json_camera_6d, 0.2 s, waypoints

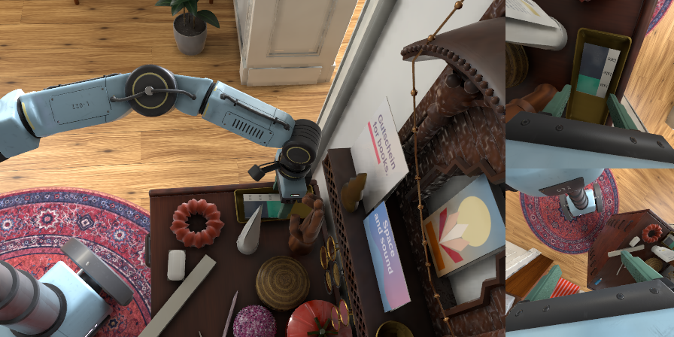R -391 126 537, -9 46 89, 62 -67 41, 110. L 65 72 1044, -15 59 79, -11 -81 58, 67. Camera 987, 10 -46 -88
{"right": {"position": [-0.391, 0.126, 0.537], "rotation": [-0.780, -0.587, 0.219, 0.619, -0.670, 0.410], "gripper": 0.110}, "left": {"position": [0.065, 0.072, 1.044], "rotation": [-0.982, -0.002, -0.187, -0.109, -0.806, 0.581], "gripper": 0.067}}

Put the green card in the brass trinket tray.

{"right": {"position": [-0.391, 0.126, 0.537], "rotation": [-0.780, -0.587, 0.219, 0.619, -0.670, 0.411], "gripper": 0.110}, "left": {"position": [0.064, 0.051, 1.018], "rotation": [-0.982, -0.008, -0.188, -0.107, -0.799, 0.591], "gripper": 0.068}}
